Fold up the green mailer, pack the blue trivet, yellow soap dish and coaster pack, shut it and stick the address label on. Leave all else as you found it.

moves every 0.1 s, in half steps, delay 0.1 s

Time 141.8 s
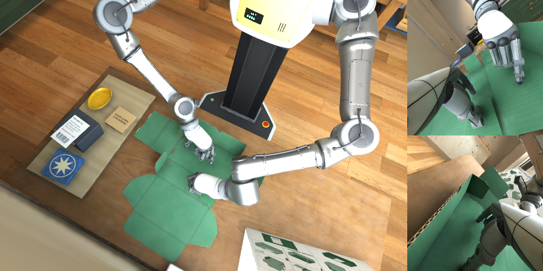C563 R518744354491598484580498439069t509492633i517607635m506547580r489543572e446643419 L517742320484598506592518466017t516473623i518428623m507453580r489457571e623665337

L503496497499504498500t501497500i500502501
L513482487498514493500t500496499i500503499
L525468475495522488500t501488497i502511496m500500497r500499497
L531466466495518486500t502479493i504520490r500500497
L534472463495512486500t502479493i504520491m500500496r500500497
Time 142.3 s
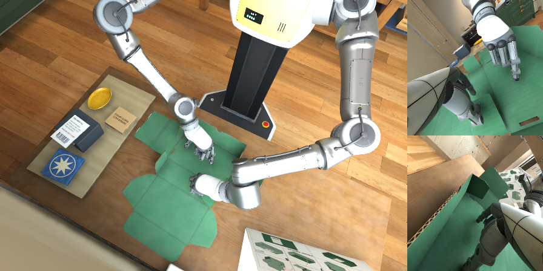C563 R518744354491598484580498439069t509492633i517607635m506547580r489543572e446643419 L521737316490599505589511456005t517465620i519435621m507453578r489456570e621661335

L536482461493510486500t501485496i502513495m500500497r500500497e490472491
L541496458493510488500t499494500i501510498m500500497r500500497e491478494
Ri504490503 L540510460494506490500t499498501i500507500m500500497r500500497
L533520465498500493500t499497500m500500497r500499498
L520526478t499499500i499503501m500500499
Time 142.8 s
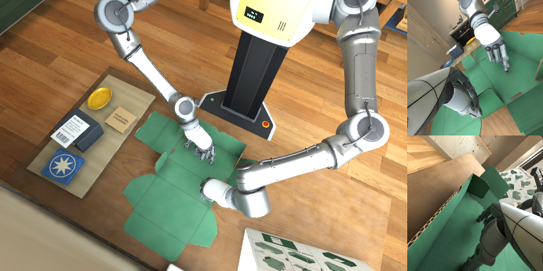C563 R518744354490598484580498440068t509493633i516608636m506547580r489543572e446643418 L530732308499600500586501449000t519457619i521441619m507452573r489456565e622655333

L503512495500500498500t500494499i500506499
Lt500493498
Ri504492502 Lt500492498i501507498
Ri504493502 Lt501490496i502509496
Lt501489496i502510495
Ri504494501 Lt501488496
Ri504495501 Lt501487495i502511494
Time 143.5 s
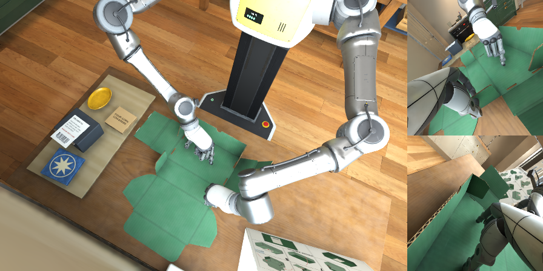C563 R518744354490598484580498440068t509492633i516606636m506547580r489543572e446643419 L531734306500600500587500450000t519457620i520443621m507452573r489455564e622655333

Ri505496501 Lt501486495i502512494
Lt501486494i500513493m500500499
L501504502t502485494i497514492r500499499
Ri504494502 Lt502484493i501516491
Lt502483493
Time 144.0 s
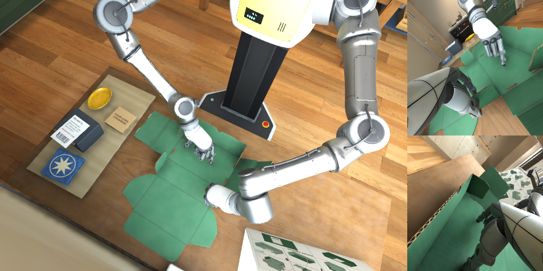C563 R518744354490598484580498440068t509492633i516607636m506547580r489543572e446643419 L531734306500600500587500450000t519457621i521443621m507452572r489455564e622655333

Ri504493502 Lt502482492i504517490m500500499
Lt502481491i504517489
Lt502480491i504518488r500500499
Ri505493502 Lt502480491
Lt502479490i504519487m500499499
Lt502479490
Lt502478489i504520486r500500499
Lt502477489i504521485m500500499
Lt503477488
Lt503476488i505522484
Lt503476487i505523483r500499499
Lt503475487m500500499
Lt503474487i506524482
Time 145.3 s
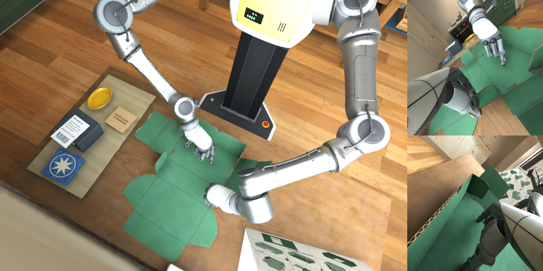C563 R518744354490598484580498439068t509492633i517607636m506547580r489543572e446643419 L531734307500600500586500450000t519457621i520443622m507452568r489453561e622655333

Lt503474486
Lt503474486
Lt503474486
Lt503474486m500500499
Lt503474486
Lt503474486i506524481
Lt503474486
Ri504494502 Lt503474486
Lt503474486
Ri504494501 L501502502t503474487
Ri504495501 L503492511498500501500t503474487
Ri504496501 L507482520495500503500t503474487
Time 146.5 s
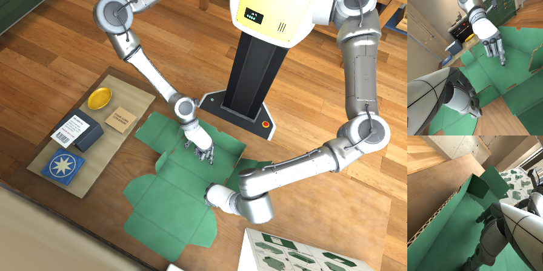C563 R518744354490598484580498440068t509492633i516607636m506547580r489543572e446643419 L532733307500600499587500450000t519457621i520443622m507452567r489453561e623655333

L515478530493500504500t503474487
L522478538493500504500t503474486
Ri504494502 L526484545493502504500t503474486
L527490552493502504500t503474486e553484502
L528498554493500504500t503474486e549486503
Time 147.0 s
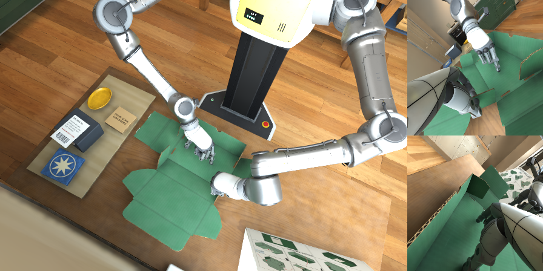C563 R518744354490598484580498440068t509492633i517607636m506547580r489543572e446643419 L537728316495599491586499450000t519457622i520443622m507452567r489453561e637650333

L529506552493500504500t503474486e544490504
L527516550493500504500t503474486
L526522547495502505500t503474486
L523526541495502505500t503474486
L518530535495500503500t503474486
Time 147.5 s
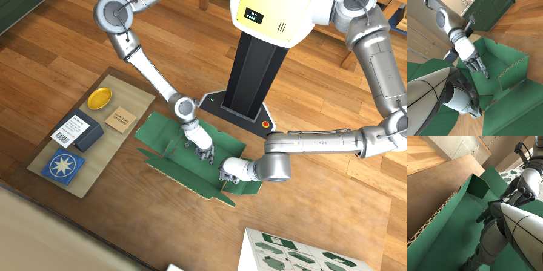C563 R518744354490598484580498440068t509492633i517607636m506547580r489543572e446643419 L543730327490598483586500449000t518457622i520443621m507452567r489453561e648649335

Ri504495501 L515532530495500503500t503474486
R498522508 L511530523497500503500t503474486
R498480508 L507526514t503474486
R498434508 L501520504t503474486
R498392501t500498501i500500501e496392493 L500514502t503474486
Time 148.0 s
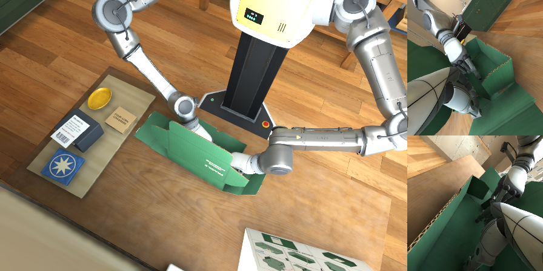C563 R518738355491598485579498439064t510495633i520603637m506547580r489543572e445637419 L545735331488597480587500450000t518457621i520443621m507452567r489453561e653654337

R501384502t500497500i497507498e501386496 Lt502474487
R500396502501502496500t499497500i496508498e496404509 Lt502473487
R497418505502506490500t500499500i497505498e489434522 Lt502473487
R490450508503514480500t500498500i499503499e475486537 Lt502474487
R489478512503518470500 Lt502474486
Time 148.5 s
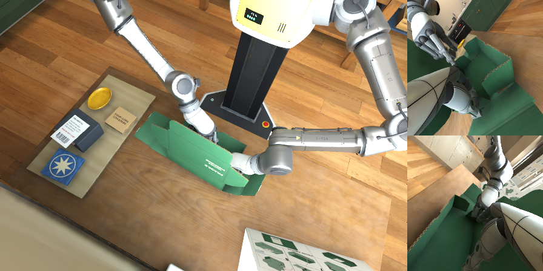C563 R517715355495599486577495437071t509491633i516610635m506547580r489543572e444617421 L545735331488597480586500450000t518457621i520443621m507452567r489453561e652654337

R487494513502522466500 Lt502474487
R487498513502522466500 Lt502473487
R487498513502522467500 Lt502473487
R487498513502522467500 Lt502473487
R487500513500522465500 Lt502474487
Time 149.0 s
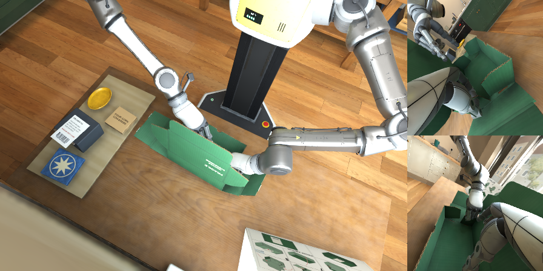C563 R515713359524596486557475422073t509490633i517611634m506547580r489543572e432635441 L545735331488597480587500450000t518457621i520443621m507452567r489453561e652653337

R487500513500522465500 Lt502474487
R486500515500522465500 Lt502474487
R488500516502524466500 Lt502473487
R490500514502524466500 Lt502473487
R490500514500522465500 Lt502473487
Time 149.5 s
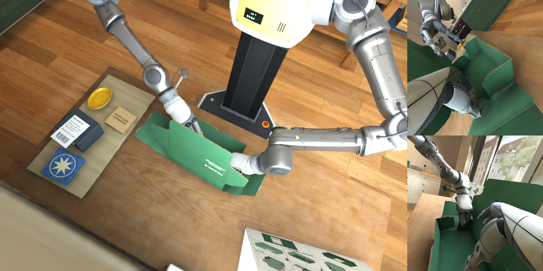C563 R513712362547586481532464413073t509490633i517611634m506547580r489543572e429652457 L545735331488597480587500450000t518457621i520443621m507452567r489453561e652654337

R490502514500522467500 Lt502474487
R490502514502522467500 Lt502474487
R490500514502524466500 Lt502474487
R490500514500524465500 Lt502473487
R490502514500524465500 Lt502473487
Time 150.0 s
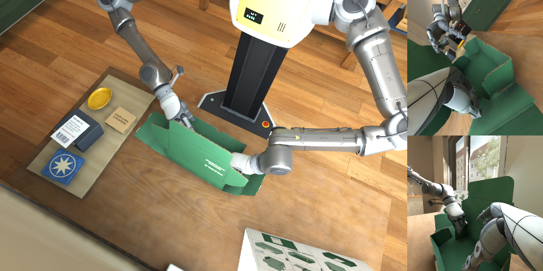C563 R510711365568567470499460408073t509490633i517611634m506547580r489543572e436677480 L545735331488597480587500450000t518457621i520443621m507452567r489453561e652654337

R492502515502522467500t500501500i500499500 Lt502474487
R492502515502522466500t500499500i500501500 Lt502474487
R492502515502524466500t500499500 Lt502474487
R492502515502524466500t500499500 Lt502473487
R494500515502524467500 Lt502473487
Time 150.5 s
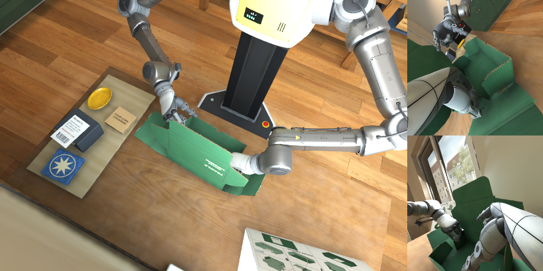C563 R508710369578546456469467411074t509489633i517613634m506547580r489543572e450696496 L545735331488597480587500450000t518457621i520443621m507452567r489453561e652654337

R494500515502524467500 Lt502474487
R495502513501522469500 Lt502474487
R498502508500512482500 Lt502474487
R501500504499504494500 Lt502474487
R500500500 Lt502474487
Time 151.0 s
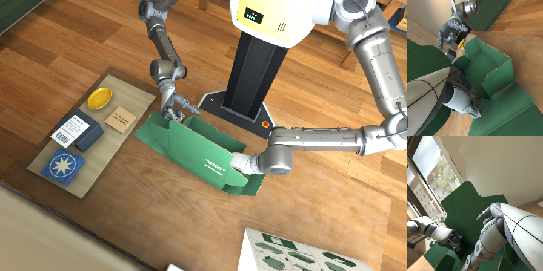C563 R507709371578530446451476416074t509489633i517612634m506547580r489543572e464706504 L545735331488597480587500450000t518457621i520443621m507452567r489453561e652654337

Lt502474487
Lt502474487
Rt500496499i501506498m500502507r500500501 Lt502474487
Rt498486494i504515492m499518528r499502516 Lt502474487
Rt498478488i506523485m499556541r497530544 Lt502474487
Rt498477485i507524480m500579528r496580543 Lt502474487
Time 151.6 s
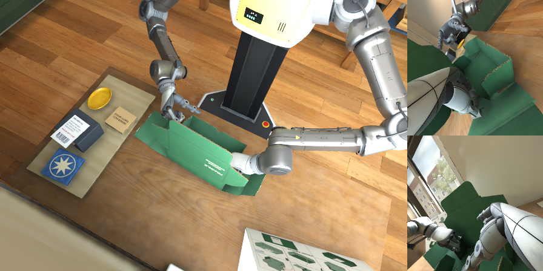C563 R507709371578530446451476416090t508481630i519621631m505555599r489543581e464706505 L545735331488597480587500450000t518458621i520443621m507452567r489453561e652654337

Rt499484488m501577504r500595518 Lt502474487
Rt499492492 Lt502474487
Rm501520492 Lt502474487
Rr501508494 Lt502474487
R503502503t500501500i500497502m500499502r501499502 Lt502474487
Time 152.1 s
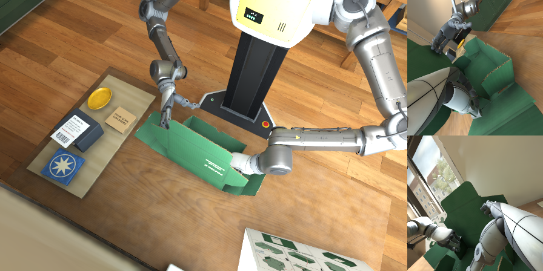C563 R507709371578530446451476416104t506461615i525642612m506642613r488641610e464706505 L545735331488597480587500450000t518458621i520443621m507452567r489453561e652654337

R509520513500502500500t500504503i500494506m500493506r501494506 Lt502474487
R513540522t501507506i500491509m500490509r500490510 Lt502474487
R515552522t501509509i500489510m500489510r500489510 Lt502474487
R512554517t501512508i500489509m500489509r500489509 Lt502474487
R504548507t501511506i500489509m500489509r500489508 Lt502474487
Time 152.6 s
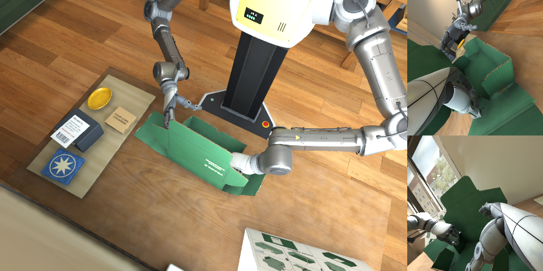C563 R509717374578530445450476417104t506468621i525633621m506633622r489633618e469709509 L545735331488597480587500450000t518458621i520443621m507452567r489453561e652654337

R497534495t501511505i500489508m500489508r500489507 Lt502474487
R490518483t501507503i500494504m500495504r500495503 Lt502474487
R484508473i500493503m500494503r500495503 Lt502474487
R482506471t498494497i500495502m500498500r500496503 Lt502474487
R485510476t498507504i500488504m500494501r500494504 Lt502474487
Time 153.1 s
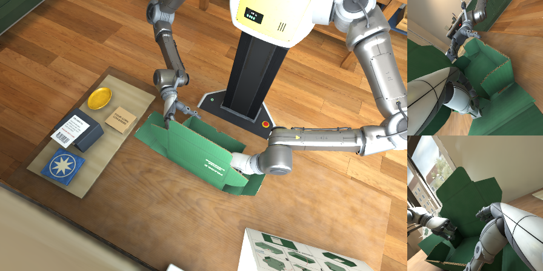C563 R508724372578530445450476417104t508482629i525619631m506620632r489620627e471711506 L545735331488597480587500450000t518457621i520443621m507452567r489453561e652654337

R493522488t498516506i500485504m500493500 Lt502474487
R499528496t498512504i500492502m500496500 Lt502474487
R502522500500502500500t500517502i500487502m500488503r498495501 Lt502474487
Rt499515501m500489503r496491501 Lt502474487
Rt499514502i500490502r495487501 Lt502474487
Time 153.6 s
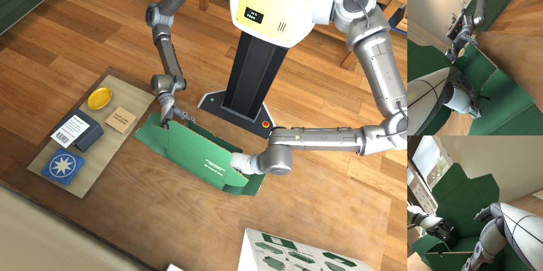C563 R506728369577530444451473417096t509493633i525601636m507609634r494615630e471712503 L545735331488597480587500450000t518457621i520443621m507452567r489453561e652654337

Rt499510502i500496500m499494501r495485502 Lt502474487
R498512500t500510504i500495499m499492500r495483502 Lt501474487
R498516500t500507503i500498499m499494500r495482502 Lt501474487
R499520498t500506502i500500499m499497500 Lt501481492i504518488
R499520498t500507502i500503499 Lt500494498i501506497
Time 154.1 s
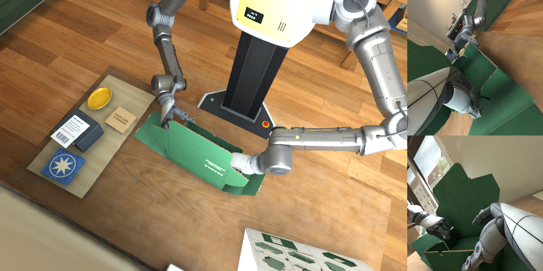C563 R506728369577531444451472417088t509490633i524592636m508597635r494606630e471712503 L545735331488597480587500450000t518457621i520443621m507452567r489453561e652654337

Rt500506502m499501500 Lt500501500i500499500
Ri500502500
Rt501507502m499502500 Lt500501500i500499500
Ri500501500 L500502500t500501500i500499500
Rt501506502 Lt499504500i499497500
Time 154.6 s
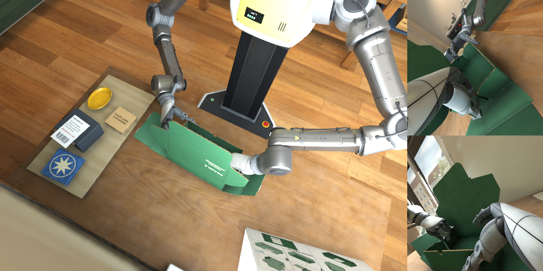C563 R506728369577531444451472417091t509488632i524595636m508596635r495604629e471712503 L546737331489597481586500450000t518459622i520442621m507452567r489453561e652654337

Lt499508500i499491501m500501504r500501503
Ri500501500 Lt498510501i498487502m500502507r500501506
Li499490502m500502508r500501506
Lm499500507r500501506
Li500499501m499499506r500502505
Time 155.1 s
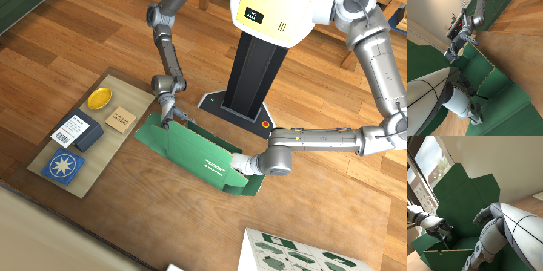C563 R506729369577531444451472417093t508487632i525596635m508597635r495604629e471712503 L546737331489597481586500450011t517468622i518429623m507454574r489455566e652654337

hold
Lr500501502
L498498500t500501500m500500502
L498490500m500500502
L498476500t500501500i500499500m500500502
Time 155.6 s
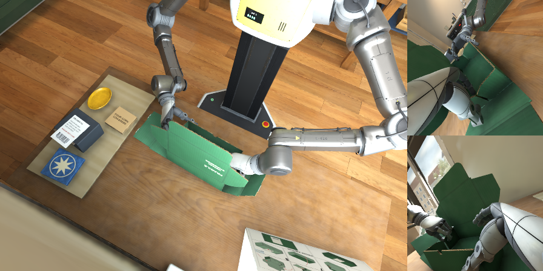C563 R506729369577531444451472417093t508487632i525596635m508597635r495604629e471712503 L546736331489597481586500450013t516470623i518428624m507453580r489457571e652654337

L500456502
L500438500t500501500
L500420500
L502410499t500502500i499499500m500500499
L516414494503502503500t499503500i499497500
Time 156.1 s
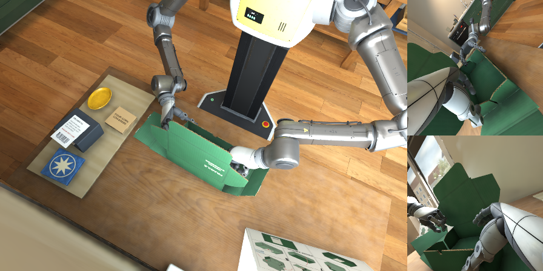C563 R506729369577531444451472417093t508488632i525596635m508597635r495604629e471712503 L546718331488597480587500450015t516472623i518427624m507453581r489457571e655643336

L534428488508502508500t500501500i500499500
L559448475517502516500t499504500i499496500
L582466466522502522500t500501500i500499500
L593476463525502525500t499505500i499496500
L595480463525502525500t500501500i500499500
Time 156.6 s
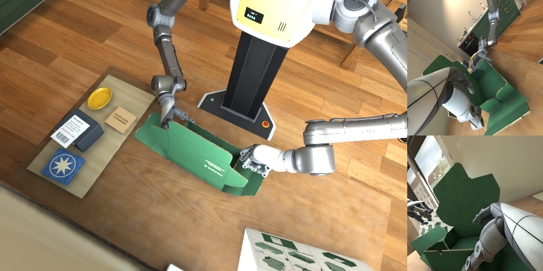C563 R506729369577531444451472417092t508488632i525596635m508597635r495604629e471712503 L562705326473596494584520450021t515475623i517423624m507453580r489457571e673636343

L596480461525502525500t499504499i499496499
L587482465523502524500t499506501i500494501e545522534
L550488479515502514500t498509505i499491505
R498518500 L516496492t497512509i500492508
Li500493507
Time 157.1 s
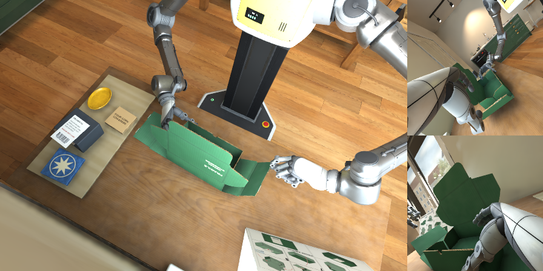C563 R506729369577531444451472417093t508488632i525596635m508597635r495604629e471712503 L578700320458590508578540453037t513486627i516413629m507453580r489457571e683640350

Lt499504503
Li500498501
Lt500501500
Lt500502501i500498501m500500502
Lt499506502i502493502m499498514r500501507
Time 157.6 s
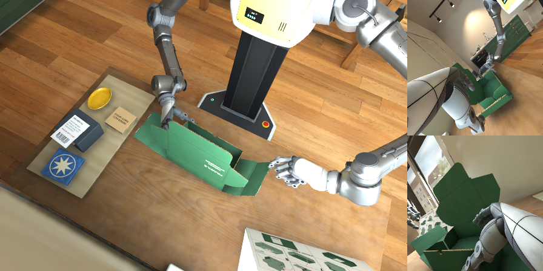C563 R506729369577531444451472417093t508487632i525596635m508597635r495604629e471712503 L579701320459591509579540453043t512491631i516408633m507453580r489457571e683640350

Lt498512503i505486503m499484538r499500528
Lt497516501i506486502m499451550r498472554
Li506488500m501439539r497441553
Lt499508499i504493499m501451516r500432530
Lm501478502r502462508
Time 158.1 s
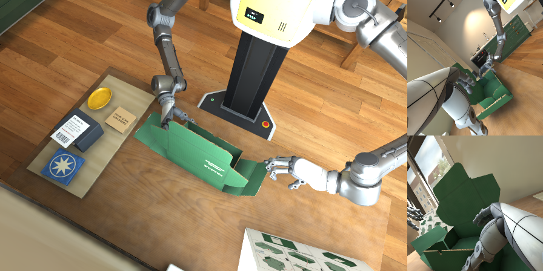C563 R506729369577531444451472417093t508488632i525596635m508597635r495604629e471712503 L578701320459591509579540453099t509508633i524389635m506395636r487406634e683640350

Li501498500m500492500r502481498
hold
Lm500498500
Lt500499501i500502501
L507522489501500502500t501493501i500505501m500504500r500503500
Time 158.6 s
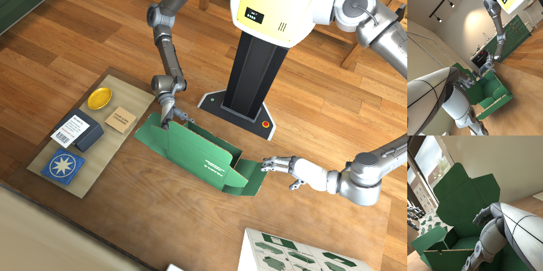C563 R506729369577531444451472417093t508488632i525596635m508597635r495604629e471712503 L578701320459591509579540453104t509510633i525388635m506387635r489387632e683640350

L521554474502500507500t501492501i500505501m500505500r500505500
L527578465504500507500t502490501i500507500m500508500r500508500
L527584463504498507500t501493500i500508500m500509500r500509500e482556500
L518586476503498505500i500510500m500510500r500510500e478554499
L507590489501500502500i500503500m500505500r500504500e473556500
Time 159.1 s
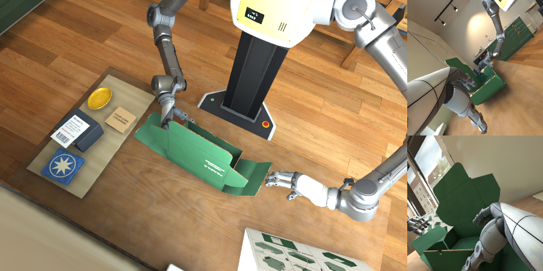C563 R506729369577531444451472417093t508487632i525596635m508597635r495604629e471712503 L584717312453588511576546455084t510498636i525398636m506397635r489397632e680651350

R500518500 L479558509t498513498i500503500m500505500r500504500
R500518498506502491500 L450502529499500498500t498512499i500503500m500504500r500504500
R502518499506504491500 L431462541i500503500m500505500
R502518499 L426450544499500498500i500503500r500503500e493470486
R503518497506504491500 L428460542499500498500t500499500i500499500m501500500r500502500e486474482
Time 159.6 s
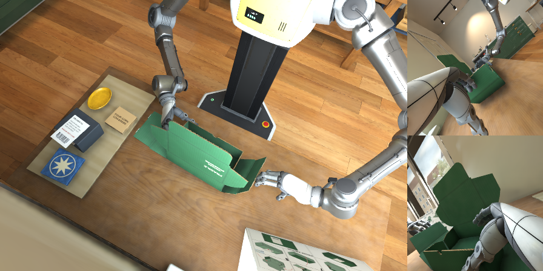C563 R506729368576531443450471418093t508488632i525596635m508597635r495604629e473713503 L572721319454588511576546455088t509509633i525404636m506406635r489405632e675655348

R505518497 L426472542t500486503i500506500m500503500r500502500e479484483
R507518496506504491500 L425488546t501472503i500514499m500503499e473496483
R505514495506504491500 L428498544499500498500t502457500i499523497m500508498r500502500
R503506497504504493500 L437504538t501467497
R504508501t500501500 L444508538t501469492i499516497m500507499r500502500
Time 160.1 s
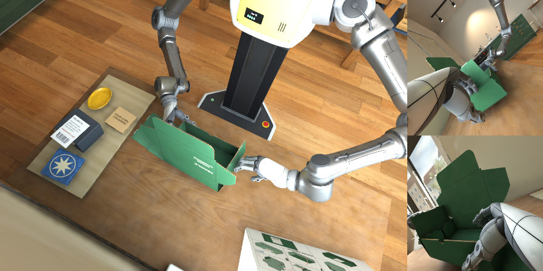C563 R507730367574531441447473419088t509493634i525596635m507598635r492595631e476715503 L556718328455589511577545455039t514476636i524423634m506418633r489407632e670653344

R504508501 L454514530t499507499i501496502m500502502r500513500
L468520521500500502500t498512501r500513500
Rt501504500i500509500m500507500r498513500 L481524512502500507500t497518502i501489502m501498502r500510499
Rt500501500i500512500m500511500 L487524511509500514500t499507500r500502500e490552514
Rt499496499i500514499m500513500r500514500 L489522510507500514500t499504500i501494501m500498500r500497500e490548514
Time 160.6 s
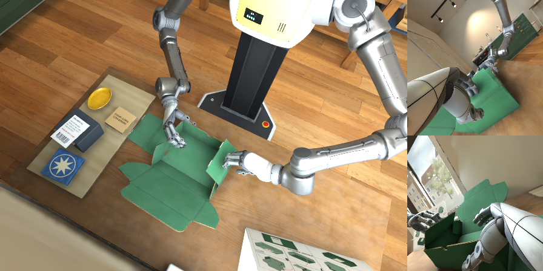C563 R507731367575530441446475419092t510496634i525604636m507604635r489604631e478715503 L546723334451586513575550456039t514477634i524424634m507420635r489423631e664661343

Rt499491497i500511497m500512498r500513498 L489520510t500503500i501492501r500496500e488528505
Rt499491497i500508497m500509498r500511498 L492514508r500497500e490512500
Lt500501500i501494501e492504498
hold
Ri500501500 L500502502
